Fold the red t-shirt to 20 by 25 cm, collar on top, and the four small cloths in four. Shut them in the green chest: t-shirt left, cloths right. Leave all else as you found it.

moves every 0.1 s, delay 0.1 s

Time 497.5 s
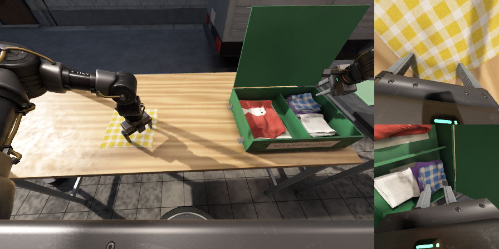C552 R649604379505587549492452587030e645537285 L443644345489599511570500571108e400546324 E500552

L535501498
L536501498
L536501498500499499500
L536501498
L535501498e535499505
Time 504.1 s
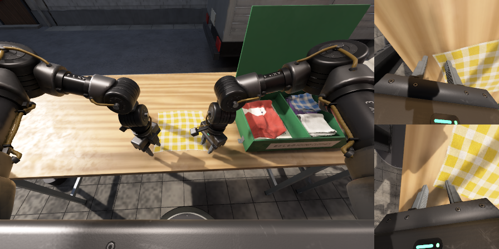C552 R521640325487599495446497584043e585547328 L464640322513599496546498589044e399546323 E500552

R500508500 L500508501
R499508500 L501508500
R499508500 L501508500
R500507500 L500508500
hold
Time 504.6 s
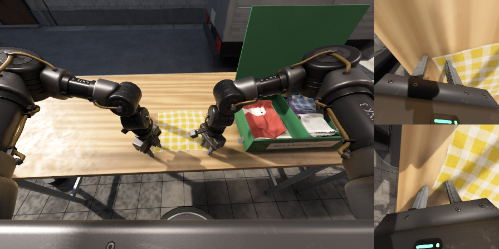C552 R520644325488599495446497584043e584550329 L464644322513599496546498589044e400549324 E500552

R500504501 L500505500
R500503501 L500504500
L499503500
R500502501500500501500
R500502501500500501492 L500502501500500499491
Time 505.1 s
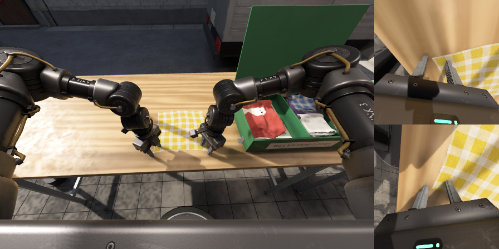C552 R520644325488599495446498584043e584550329 L464644322513599496546498589044e400549324 E500552

R499502503 L500502502
R499502504500500500484 L501502504500500500482
R498502504 L502502504
R499502504500500500490 L501502504500500500490
R498502504 L501502504500500500490
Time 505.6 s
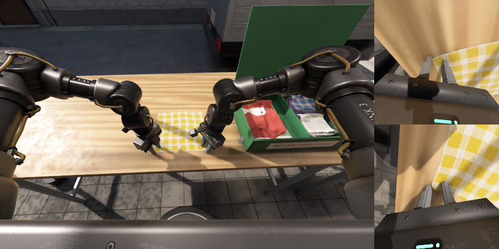C552 R520644326487599495446497584020e584550329 L465643323514599496546497589019e400549324 E500552

R499502503500500499492 L501503504500500500492
R499502504 L501503504
R499502504499500499495 L501502503500500501495
R499502504 L501502504
R499503503500500500500 L500503503
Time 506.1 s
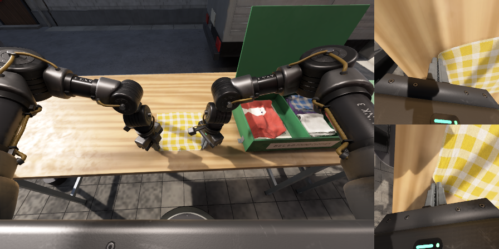C552 R518644328487599494446498584002e583550329 L466643325514599496546497589002e401549324 E500552

R500502502
L499503501
R501502501500500500490
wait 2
R501498502500501499500 L499499503500499500500
R501494504500502499500 L499494505500498500500
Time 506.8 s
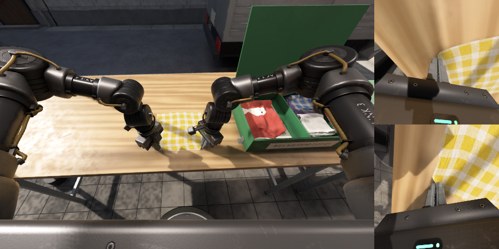C552 R518644328487599495446497584002e583550329 L466643326514599496546497589002e401549325 E500552

R500488507500503499500 L499488507500497501500
R500483509500504499500 L499483508500497501500
R500480510501504499500 L499481510501495501500
R499480512501506499500 L499481512501494501500
R499481514501508500500 L499481515501492501500
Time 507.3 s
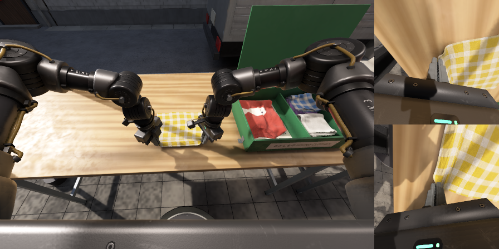C552 R518637332488599496450497587002e582545329 L465637329513599497541497591002e401545324 E500552

R499481516502509500500 L499480516501491500500
R500482517502509500500 L499482517502491500500
R499483518502510500500 L498483518502490500500
R499486519501511501500 L498486519501489500500
R499489521501513501500 L498488521501487499500
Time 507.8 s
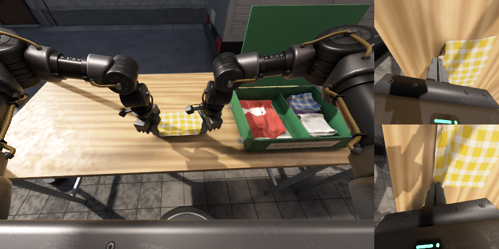C552 R517628340487599501464495593002e582539328 L465628337513599502527495596002e400538323 E500552

R499491522501514501500 L499491522501486499500e503494500
R499492523500516500500 L498493523501484499500e503494500
R498494523500516501500 L499495524500484499500
R498497524500516501500 L498497524500484499500
R498502523500515501500e490502502 L498501523499485500500
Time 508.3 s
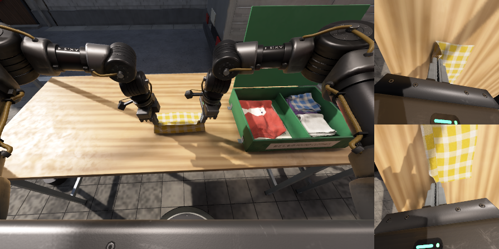C552 R516623351486599504488494599002e581538328 L464624349514599506502494600002e401536323 E500552

R499506522499514500500e490502502 L499506522499486500500
R499510522499514500500 L499510522499486500500
R499512521499514500500 L499513521499486499500
R498515520498514500500 L498514520498486499500
R499515519498513501500 L498515519498487499500
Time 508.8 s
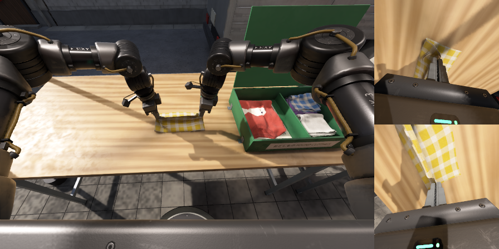C552 R515627362487599506514496599002e576541329 L464627360513599507477496597002e405539325 E500552

R499516518498512501500 L499515518498488500500
R500515517498512500500 L500516517498489500500
R499515514498510500500 L500515514498490500500
R499513512498509500500 L499514512498491500500
R499511508499507500500 L499511509498493500500
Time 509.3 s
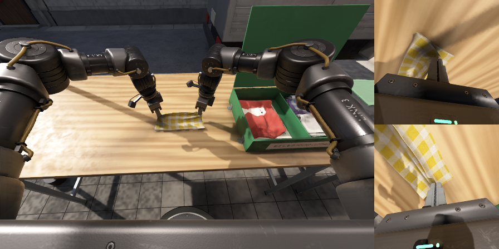C552 R515635371487599504534500594002e568548331 L463635369513599506457500590002e411546327 E500552

R499508505499505499500 L500508506499495500500
R500504503 L500504502
hold
hold
hold
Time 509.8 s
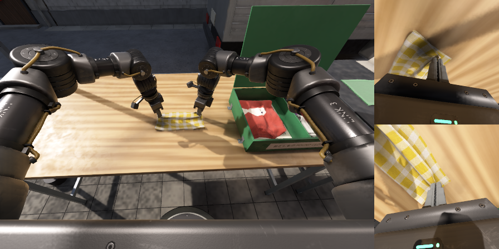C552 R515638374488599504541502591002e565551331 L463638372512599505450502587002e413549328 E500552

hold
hold
R500503500500502501500 L500503501499498500500
R500506501499503501500 L500505502499497500500
R500508502499504501500 L501507503499496500500
R500508502499504500500 L501507503499496500500
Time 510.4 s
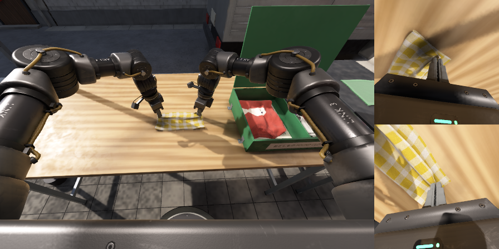C552 R515639374487599503543502590002e565552331 L463639372512599504449503586002e414550328 E500552

L500505502
hold
hold
R500500500
hold
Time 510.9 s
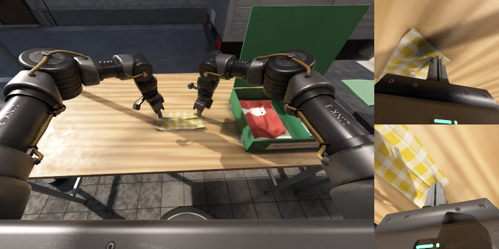C552 R515641375488599503546503589002e564553331 L463641373512599504446504584002e415552328 E500552

R500500501500500500515 L499500501500500501515
R501500504 L498500503501500501500
R502500507500500500518 L496500506501500500518
R504500510 L494500509
R505499512 L493500511500500500500
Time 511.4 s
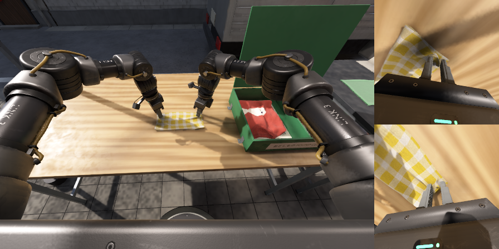C552 R515641377488599503546503589020e563553331 L462641375512599505446503584020e415551328 E500552

R506499513 L493499512
R506496512 L493496512
R506493511502500500500 L494493511502500500500
R504489510503500500500 L496490509503500500500
R504487507503500500500 L496487506503500500500
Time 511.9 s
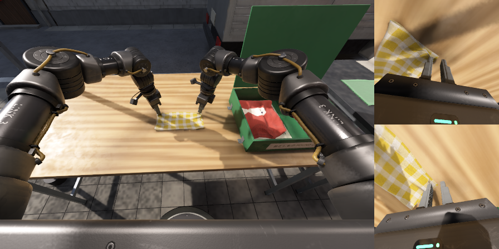C552 R518640382488599504546502589020e559553330 L458639380512599506446501584020e417551329 E500552

R502485504504500500500 L496484503503500500500
R503485501504500500500 L496484501504500501500e488485497
R502485500504500500500 L496485500505500501500
R502485499504500500500 L497485500505500500500
R501486498504500500500 L497486500504500500500
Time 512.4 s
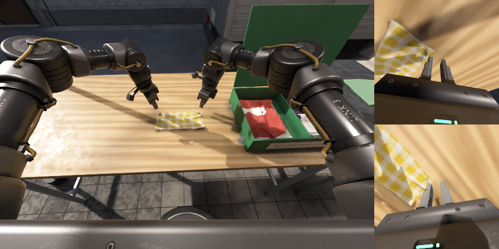C552 R519632384487599511546496589020e564548331 L457631382511599513446495584020e413545328 E500552

R501487498504500501500e514489499 L496487500503500500500
R500488498503500501500e510490499 L498489499503500500500
R501491499503500500500e507492499 L498492500
R500496498 L499496499501500500500
hold
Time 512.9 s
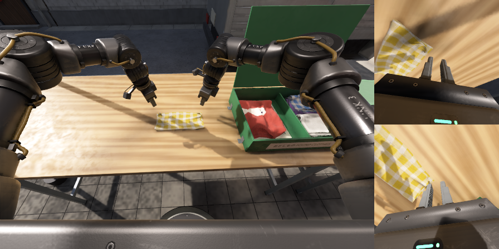C552 R520626383487598517546491588020e570544330 L455627382511598518446491583020e408542326 E500552

hold
hold
R500500499499503500503 L498498499501503501500
R500500497499506501506 L495496499501506502500
R499500495498510501500 L491494498502510502500
R500501494498513501506 L489494497502513503500
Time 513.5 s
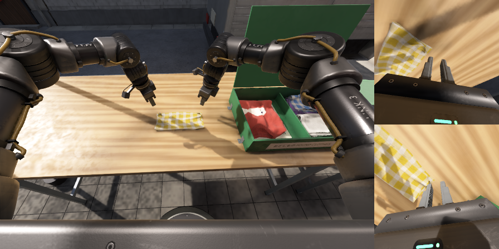C552 R520626383487598516549492587024e571544330 L454626381510598518449489585020e407540325 E500552

R499501492497515501500 L486493496502515503500
R499502492497516501504 L484492495502516504500
R499503492497517501500 L482491494503516504500
R499503491497517501505e499500500 L481491493503517504500
R499503491497516501500e498498500 L479491494502517504500
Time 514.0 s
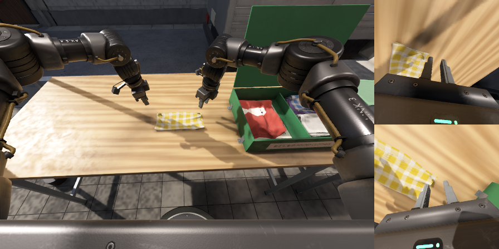C552 R519627379490598515570497571034e571546330 L447622379510598520473483595020e401536323 E500552

R499503492497516501500e499498500 L479490494502516504500
R499504492497516501500e500500500 L479491493502516504500
R499504491497516501504e498499500 L478491493503516505500
R498504490497515500500e497498500 L476492492502516506500
R498504490497515500500e495495500 L473490491502515506500
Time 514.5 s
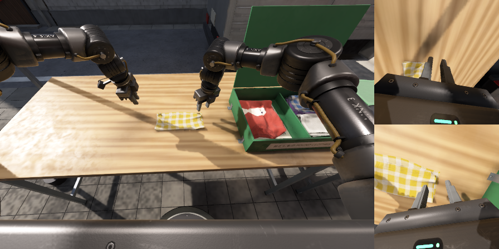C552 R519629375492599512588501548043e570545330 L436617376508597521503478598020e392531317 E500552

R498506490497515500500e496497500 L472490491503515506500
R498507490497515500500e498503500 L470491490503516506500
R498508491497514500500 L469491489503516507500
R498508493497514500503 L468491488502515507500e479490482
R498509494497512500500 L468491488502514507500e479489481
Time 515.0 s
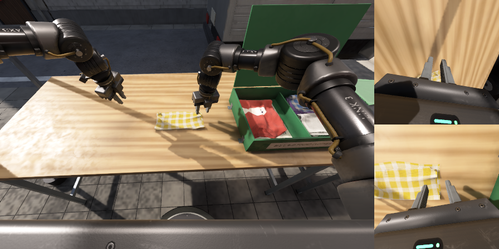C552 R518631370495599509597503523043e569545330 L422612371504597525532476591020e382526310 E500552

R498510495497510500500 L467492487503513506500e477492479
R498511496498507500500 L468493486503512506500
R499510498499504500500 L470493487502509505500
R500509499499502500500 L476495489501507504500
R500507500 L483497491501505503500
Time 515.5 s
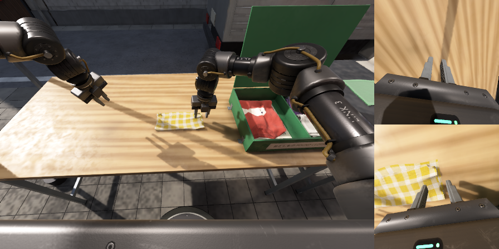C552 R517637368496600505600503508046e567550331 L406609365500596529554476581020e370523299 E500552

hold
L497499498
hold
hold
hold
R500502499
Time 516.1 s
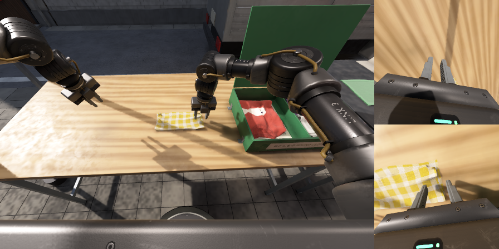C552 R517639368496600505600503507046e566551331 L401608362498596530558477578020e367523295 E500552

R500506499
R501509499
R501510500
R501509500
R500509500
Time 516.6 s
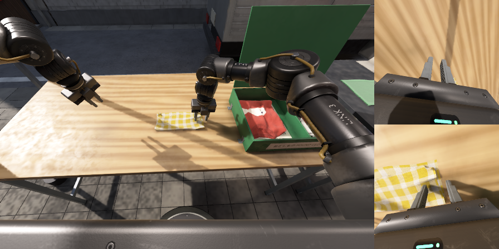C552 R517643368496600505600503507046e566553331 L401608362498596530558477578020e367523295 E500552

R500508500
R500506500
R500505500
R500504500
R500503500
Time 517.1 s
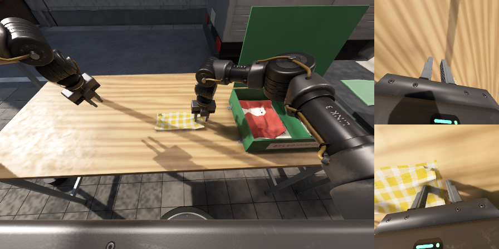C552 R517644368497600505600503507046e565555331 L401608362498595530558477578020e367523296 E500552

hold
R499502499500500501489
R496502499
R494502499500500501477
R492502499
R494502500500500500490
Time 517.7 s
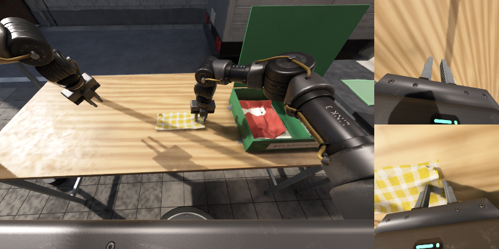C552 R516644368496600505600503507026e564555331 L401608362498596530558477578020e367523296 E500552

R494502499500500500490
R494502499500500500492 L501500501
R494502500500500500494
R495502500
R497502500
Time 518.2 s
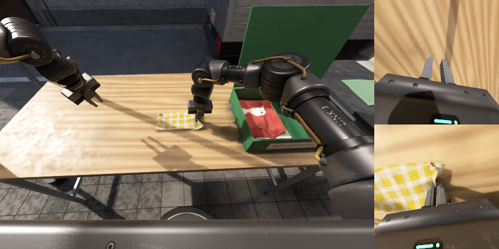C552 R513644367496600505600503507004e561555331 L401608362498596530558477578020e367523296 E500552

hold
hold
hold
R500497500
R499492500501500501500
R497486500502500502495
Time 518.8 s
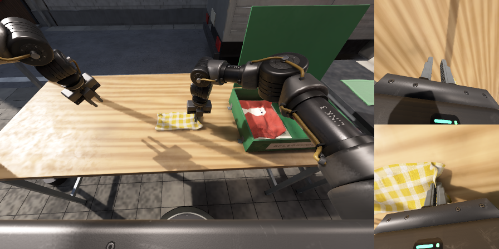C552 R512644367496600505600503507003e561555331 L401608362498596530558477578020e367523296 E500552

R496482499502500503500
R493479499502499503500
R491479500502499502500
R488479500502499502500
R486480499502499503500
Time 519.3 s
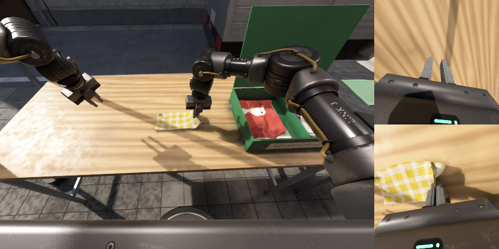C552 R509635367492599508599507508002e564550331 L401608362498596530558477578020e367523296 E500552

R483481500502499503500
R481483500501500503500
R480487499501500502500
R478490499502500502500
R477494500502499502500
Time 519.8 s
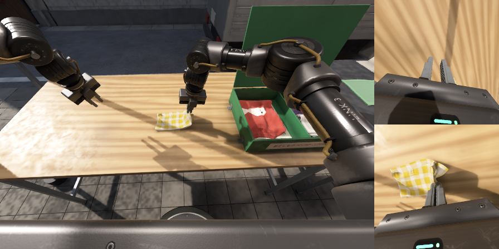C552 R500626367488599511599511509002e560546330 L401608362498596530558477578020e367523296 E500552

R476496500501500503500e483495498
R476497499501500503500e481496498
R476498499e482500498
R476500499501500502500
R478505500501500502500
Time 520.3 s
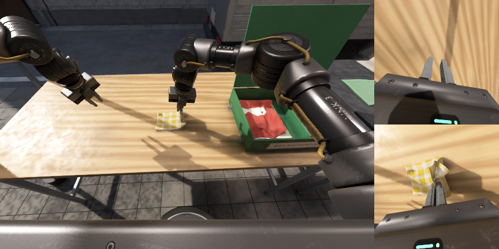C552 R488624367484598513598515510002e552544330 L401608362498596530558477578020e367523296 E500552

R478509500501500502500
R479512500501500502500
R480515499501500502500
R481516499501500502500
R482516500
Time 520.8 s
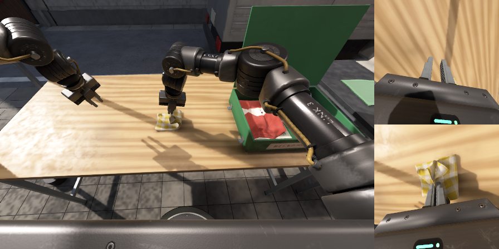C552 R477629366481597514598517510002e542549328 L401608362498596530558477578020e367523296 E500552

R483516500500500502500
R485515500
R488513500
R491511499
R494508500501500501500
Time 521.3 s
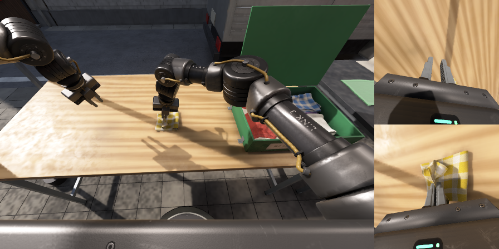C552 R469637366479597514598520510002e534555326 L401608362498596529558477578020e367523296 E500552

hold
R499501500
hold
hold
hold
hold
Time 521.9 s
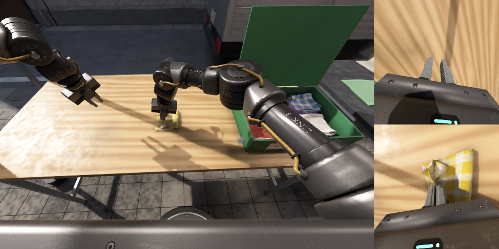C552 R467639366478596515597520510002e533557325 L401608362498596530558477578020e367523296 E500552

R499502499499500501510
R497503498499500501524
R494503497
R491500497500500501500
R488499496501500502500
R487500495501500503500
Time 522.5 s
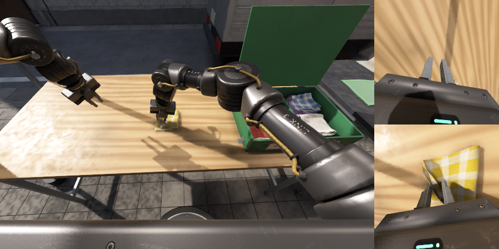C552 R465640365477596514597522510026e531558324 L401608362498596529558477578020e367523296 E500552

R486500493501501503500
R486500493501501503500
R486499493502500503500
R489498493502500503500
R494494495e504504501
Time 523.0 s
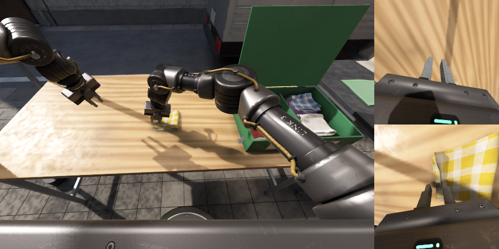C552 R458640362473595516596526510026e530559324 L401608362498596530558477578020e367523296 E500552

R498491497e503502501
R501487499e503500501
R502485500
R503486500
R504488500500500498504
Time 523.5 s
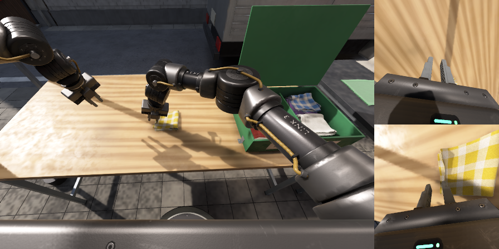C552 R457634361471594517596528510026e532559324 L401608362498596530558477578020e367523296 E500552

R506489501500500497500
R508490501500500497506
R511491502500500497500
R513491502500500497500
R514493503500500497500
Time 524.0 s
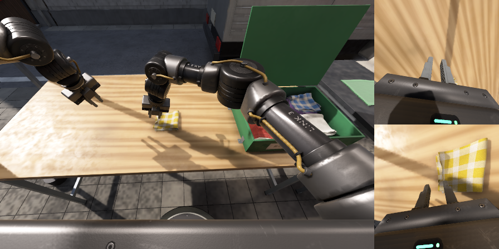C552 R460629362475595518597524510032e532555325 L401608362498596529558477578020e367523296 E500552

R513495503500500498503
R510496502500500498500
R507497501
R504498501
hold
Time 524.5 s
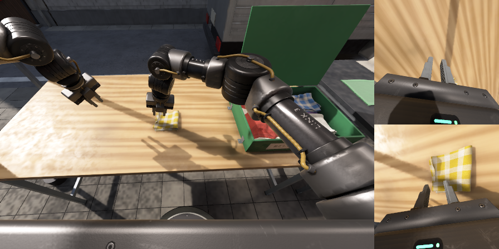C552 R466626363478596518597520510035e535553326 L401608362498596529558477578020e367523296 E500552

hold
hold
R506501500499500499505
R513501502498501497517
R522501504497501496500
R527502504497502495518
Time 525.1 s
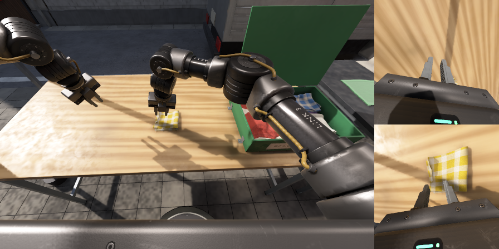C552 R469627363480597517598518509038e536552326 L401608362498596530558477578020e367523296 E500552

R531507504496502494500
R530511505496502494500e507497501
R524516504496501495500e503497500
R516520502497501495500
R508519500498500497500
